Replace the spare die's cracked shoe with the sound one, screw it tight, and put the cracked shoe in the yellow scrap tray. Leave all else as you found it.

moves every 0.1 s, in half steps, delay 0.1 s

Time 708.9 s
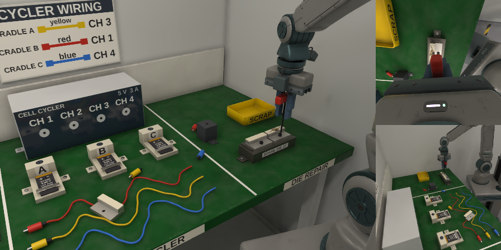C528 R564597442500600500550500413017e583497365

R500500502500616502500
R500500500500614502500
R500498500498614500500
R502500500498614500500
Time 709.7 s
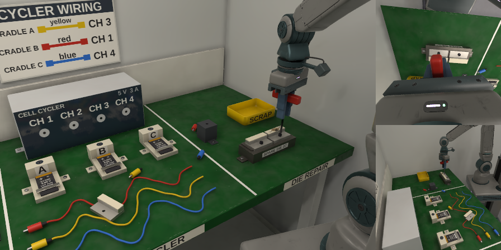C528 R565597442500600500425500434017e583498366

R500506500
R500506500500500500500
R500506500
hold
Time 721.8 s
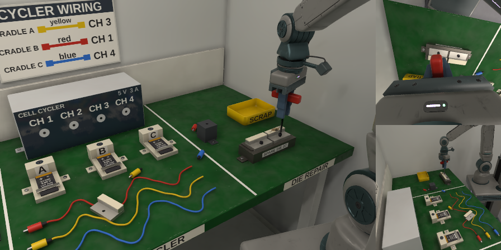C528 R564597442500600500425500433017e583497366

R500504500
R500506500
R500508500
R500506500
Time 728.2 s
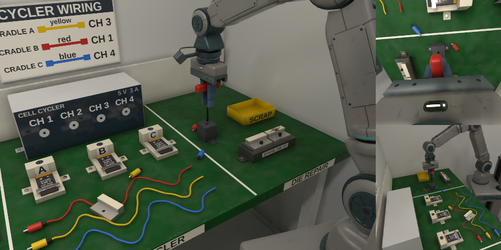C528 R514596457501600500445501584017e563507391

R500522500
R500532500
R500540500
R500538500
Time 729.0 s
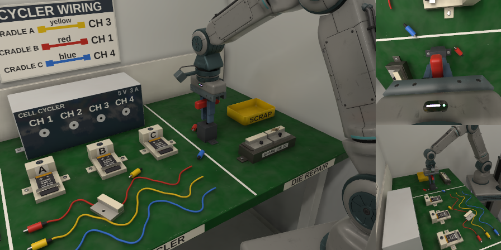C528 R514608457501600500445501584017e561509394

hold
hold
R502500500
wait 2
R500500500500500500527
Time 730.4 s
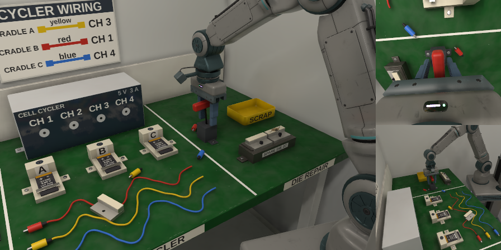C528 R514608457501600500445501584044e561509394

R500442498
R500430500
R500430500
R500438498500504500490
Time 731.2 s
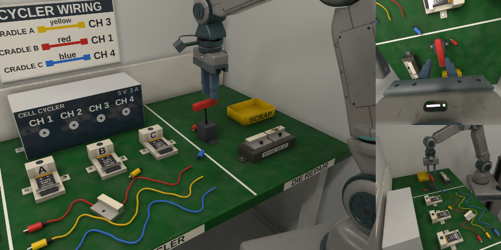C528 R517586456503600502466499594034e566504385

R549498488510598495500
R553500488512602497500
R553502486514602497500
R553504486516602497500
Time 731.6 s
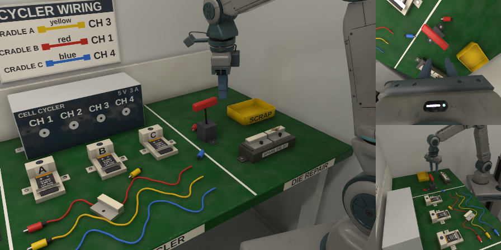C528 R528586453509599506537491592034e569501378

R551508486518602499500
R553508486520602500500
R553508486522602502500
R553510488524602502500
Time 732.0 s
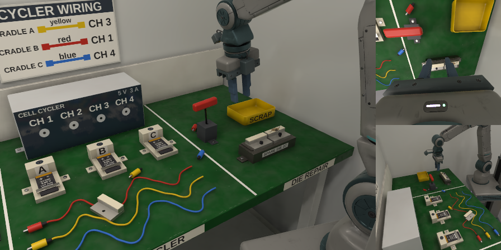C528 R539587450517598511590480539034e573499372

R555512488526602504500
R553514488528600506500
R555516488528600506500
R553520488530596506500
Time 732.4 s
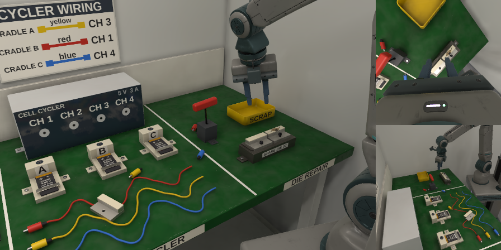C528 R551590447523596515591484462034e577498367

R549524492528584506500
R541526493522566506500
R528528500514540505500
R516528503506516502500
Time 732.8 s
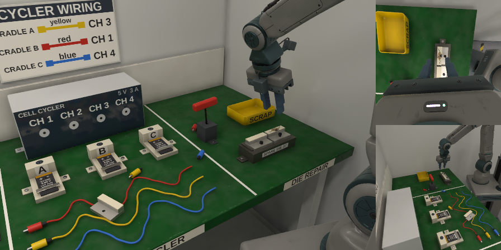C528 R561595446529594518556498417034e579498366

R508518503
hold
R500500500
hold
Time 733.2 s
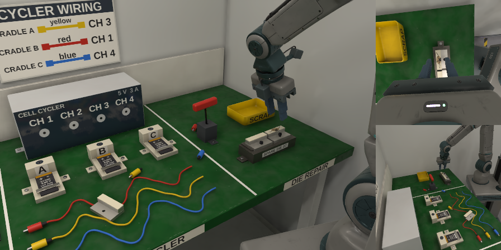C528 R562599446529594518554500416034e578498367

hold
R506520504
R511540509
R515546511
R513542509
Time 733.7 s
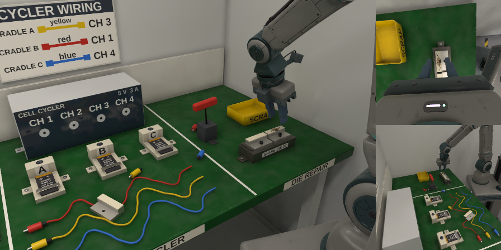C528 R564604447529594518554500416034e575499371

R511534507
R508526505
R506516502
R502508500500500500466
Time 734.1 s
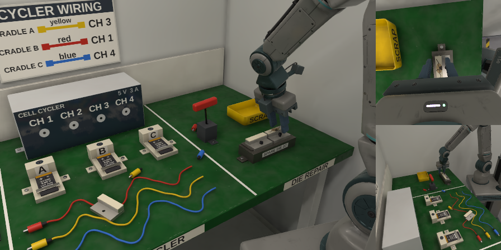C528 R566611449529594518554500416034e573500375

R500502500
hold
hold
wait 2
R500480500
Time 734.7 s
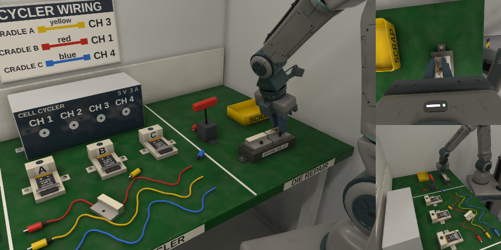C528 R566612449529594518554500416016e573500375

R498460500500498500500
R481454490498486502500
R457460480494468503500
R426468468492440505500
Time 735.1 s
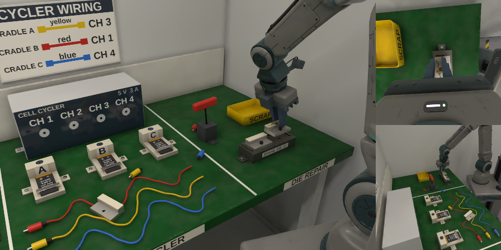C528 R563604448526595519560499420016e577498369

R401478456492418505500
R386488448496408506500
R380500448500406506500
R382514448504404504500
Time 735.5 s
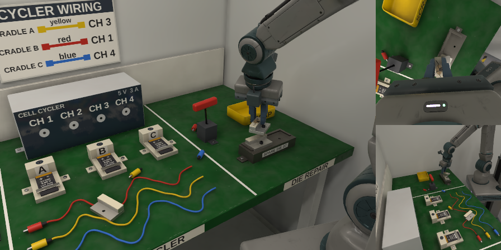C528 R541600438509596526595500469016e580497362

R386528448508408503500
R403546458510422501500
R426560468510442501500
R457564482506466500500
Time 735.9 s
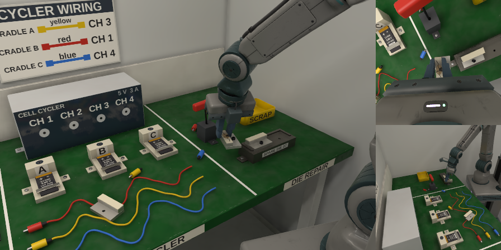C528 R519608428490594531595500531016e575498364

R485558493502486500500
R498542500
R500522500
R500510500
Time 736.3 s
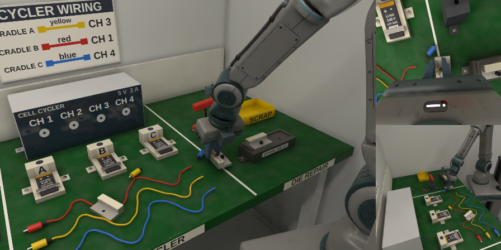C528 R515618427486594531591500541016e569499369

R502506500
hold
hold
R502504500500500500518
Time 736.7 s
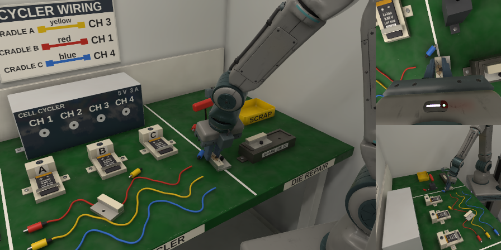C528 R515619427486594531591500541016e569499369

hold
hold
hold
hold
hold
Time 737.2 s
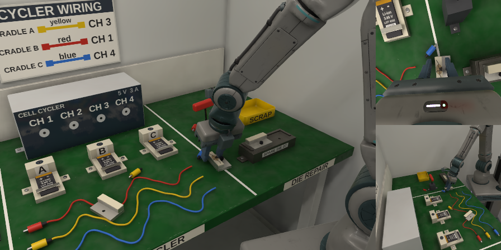C528 R515619426486594531591500541034e569499369

R504484494
R503464486
R490452473496496502500
R469452463490490503500
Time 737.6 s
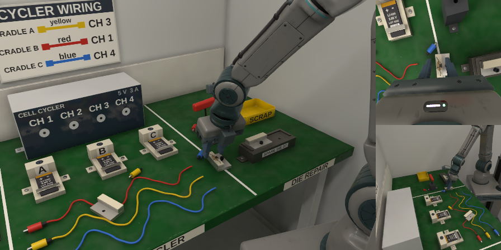C528 R514613423485594530591501542034e574498365

R442454449487482507500
R417458435487476511500
R403466430489474513500
R399472432493474509500
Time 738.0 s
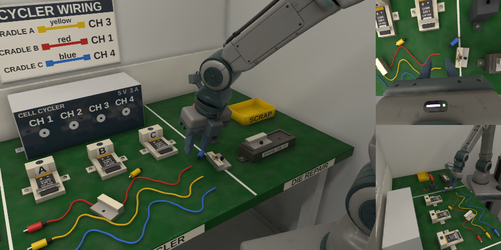C528 R498604411475595518582511555034e575498362

R397478435498474506500
R395482435500474504500
R397488435500476498500e441512509
R401492436499476492500
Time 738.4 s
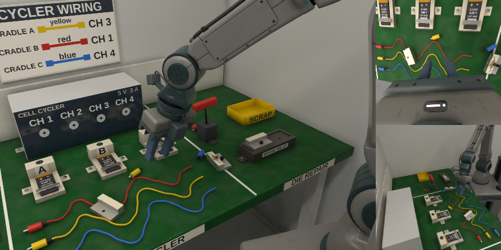C528 R478600398470595513572513568034e568499364

R407498436494476477500
R418504443491478463500
R438512455489482461500
R460518469491488469500
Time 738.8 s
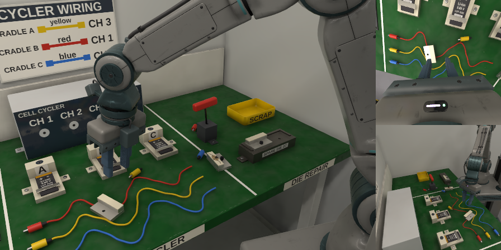C528 R457601384492600503560502580034e543508369

R483524485493494483500
R494528496499498494500
R500518500
hold
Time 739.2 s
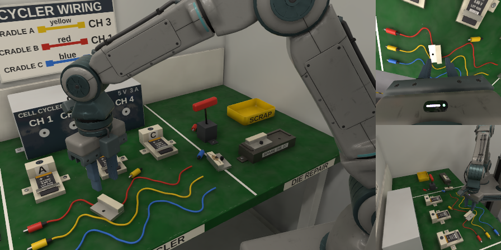C528 R455606382500600501558499582034e536512371

hold
hold
hold
R504524500498500500500
R506546500
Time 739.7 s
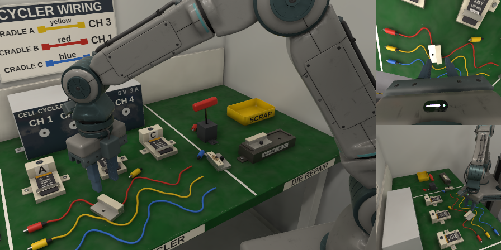C528 R456608382500600500558500582034e535513371

R504552500
R502546500
R500538500
R500528500
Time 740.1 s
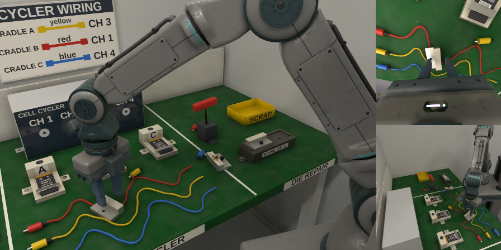C528 R456618382500600500558500582034e532515373

R500516498
R500506500500500500466
R500502500
hold
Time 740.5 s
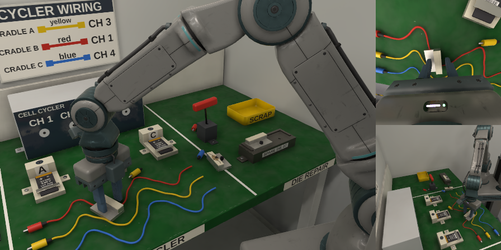C528 R456620382500600500558500582016e531516373

hold
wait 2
R502484500
R504466502500498502500
R515444511501494508500
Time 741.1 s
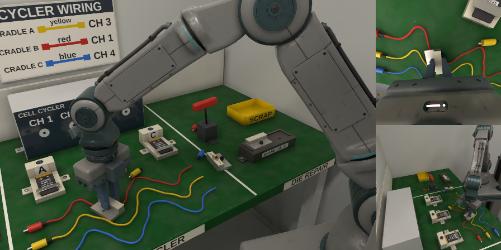C528 R456618382500600500558500582016e533515372

R530432523505490516500
R557432541510480525500
R582442557514472529500
R595454566518470526500
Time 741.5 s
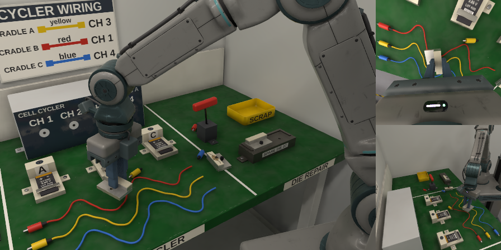C528 R465605389485599504547503588016e554503369

R599466566521470518500
R603476567521468508500
R607482569522468500500
R609486569521468494500
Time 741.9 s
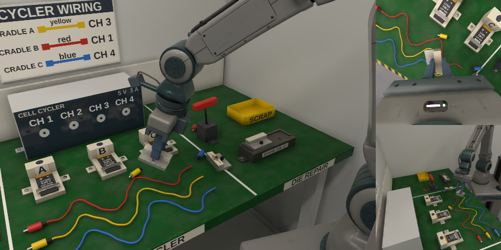C528 R484598402473595512528496596016e571498363

R609490567517468489500
R611494569517468485500
R611498569517468483500
R611500567516468481500
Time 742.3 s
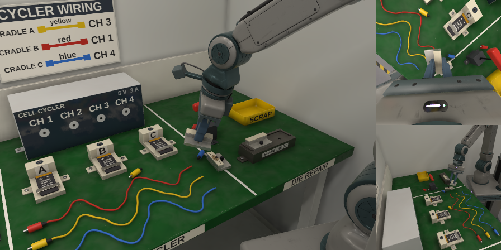C528 R511596418476595520500480598016e584497355

R611502567512470479500
R611506567506468476500
R613510566498468474500
R613516564488468473500
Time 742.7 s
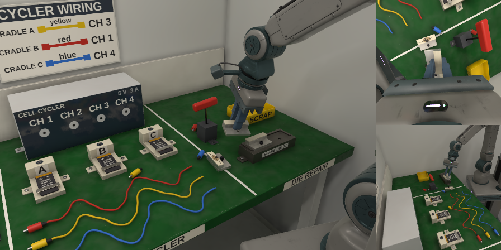C528 R536597432485597521473476593016e586497356

R610520559482468474500
R594524550478470480500
R573528538477476486500
R542532524485486491500
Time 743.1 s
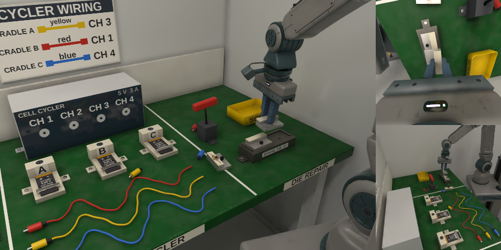C528 R558601444498600504451495587016e580498370

R517532511494494496500
R504520502
hold
hold
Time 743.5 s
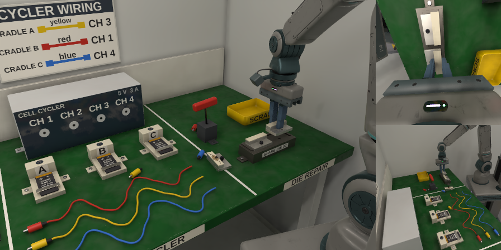C528 R562607446500600499447501585016e578499374

hold
hold
R498506498498500504500
R498514498497500510500
R500516500495500510500
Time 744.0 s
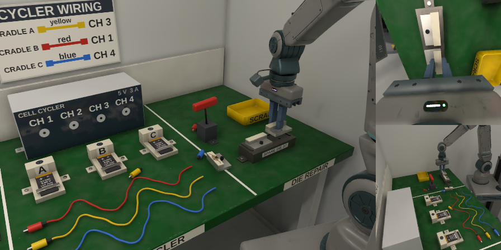C528 R561608445498600499447500585016e578499375

R500514500495500508500
R500512500
R500510500
R502504502
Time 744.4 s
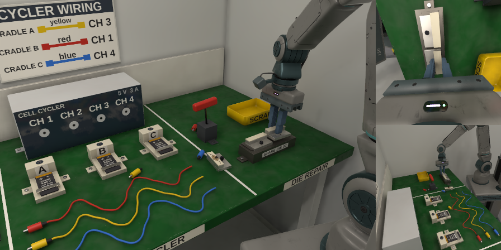C528 R561611445494600496447500585016e577500378

R504502502500500498500
R504504502502500494500
R500504500507500489500
R498504502507500491500
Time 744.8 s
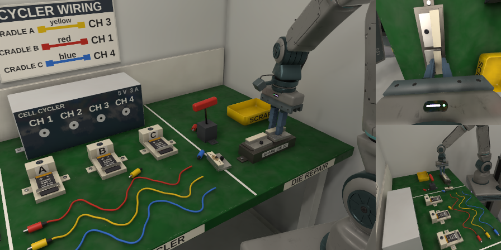C528 R562612446497600498447500585016e576500377

R498502502
R498502502
hold
hold
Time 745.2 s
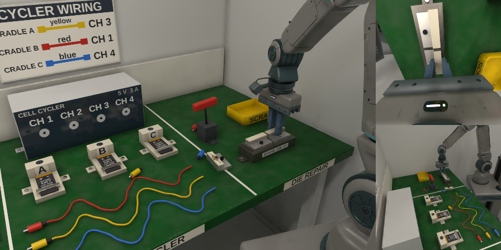C528 R561612446500600500447500585016e576500378

R498502502500500500514
hold
hold
hold
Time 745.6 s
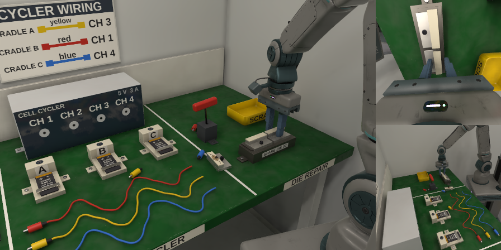C528 R561613446500600500447500585030e576500378

hold
hold
R500480498
R498462498500500500492
R487458491502502500500
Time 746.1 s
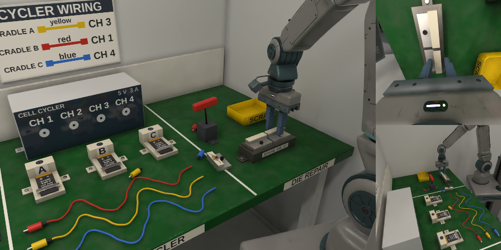C528 R561609446500600500447500585022e577499375

R469466481
R442474467500506500500
R421480455498508502500
R408486448498510500500
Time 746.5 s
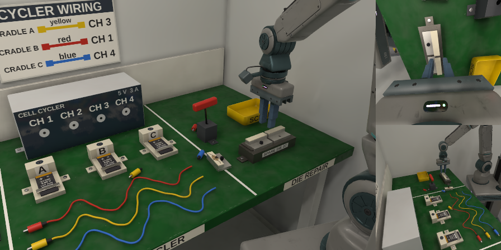C528 R552603441500600500450500586022e578498371

R404492446500510500500
R404500446500510502500
R410508448500508502500
R427516460498506500500
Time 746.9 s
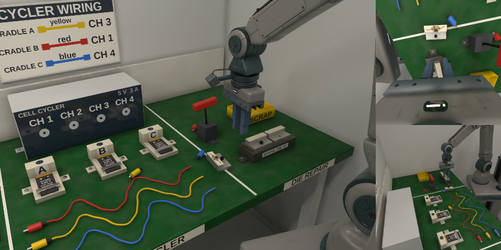C528 R529602428500600500457500590022e575498368

R448524472498506500500
R473530486
R492530495
R500518500
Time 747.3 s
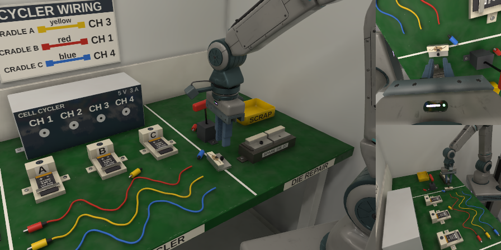C528 R522608424500600500459500591022e570499371

hold
hold
hold
hold
R502518500
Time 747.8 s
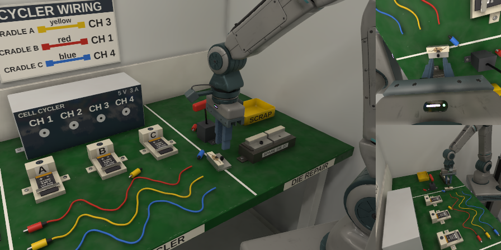C528 R522609424500600500459500591022e570499371

R502538500502502500500
R502542502
R500534500
R500526500e483506507
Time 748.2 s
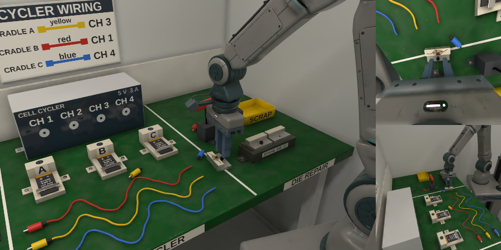C528 R522617424500600500460500592022e567501374

R500520500e486504503
R500510500
R500504500500500500478
R500502500
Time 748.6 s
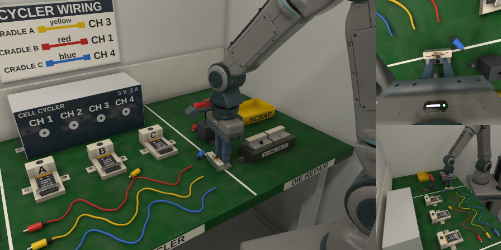C528 R522619424500600500460500591014e565501375

hold
hold
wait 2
R502478500
R504454500500502500500
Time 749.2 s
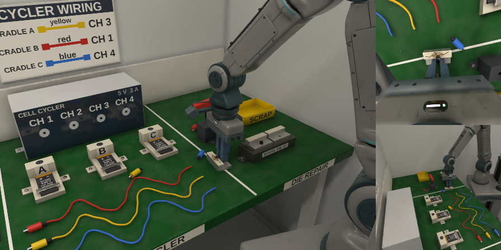C528 R522618424500600500460500591009e566501374

R516436505500514502500
R531432513500530500500
R558438523498556500500
R583448535498580500500
